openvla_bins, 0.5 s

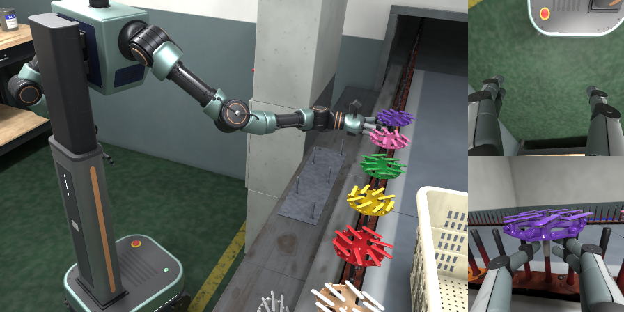R 513 -92 1409, 96 16 -23, -28 49 -83, 16, tips 0 -17 145, 12 16 147, -12 16 146. L -633 63 1981, -1 79 62, -72 42 -55, 126, tips 0 75 146, 12 -74 147, -12 -74 147. Base. Camera 1714, 3 -86 -52

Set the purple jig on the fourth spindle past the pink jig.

111 125 132 128 128 128 57 128 121 128 128 135 127 128 134 128 128 128 128 128 128 128 255 128 128 128 128 128 128 128 128 128 128 128 128
